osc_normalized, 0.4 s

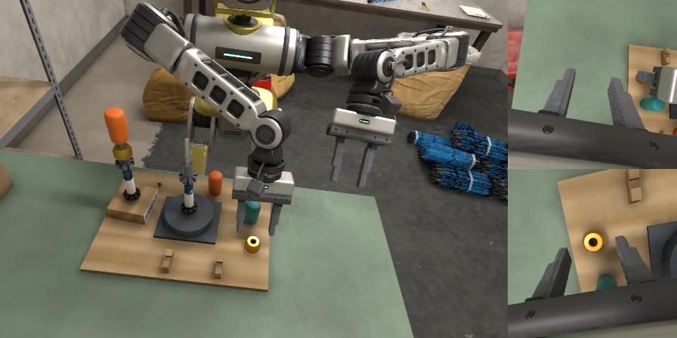R 522 87 71, 32 1 -95, 3 -100 0, 54. L 474 244 193, 64 -8 -77, -12 -99 0, 40. Base. Camera 906 39 607, -72 5 -70, -5 99 12

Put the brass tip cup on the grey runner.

[0.052, 0.000, -0.225, 0.000, 0.000, 0.000, 0.02, 0.000, 0.000, 0.000, 0.000, 0.000, 0.000, 0.27, 0.000, 0.000, 0.000]
